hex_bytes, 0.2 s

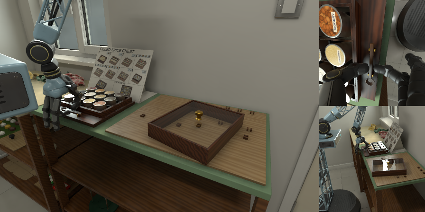R -394 347 734, 11 97 20, -46 22 -86, 10, tips 0 -19 157, 30 99 174, 0 15 160, -30 100 174. Base. Camera 381, 0 40 92, 100 0 0

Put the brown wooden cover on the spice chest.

7FD7F77DD800800800EAA80080080080089779E8008008008008707B1800800800
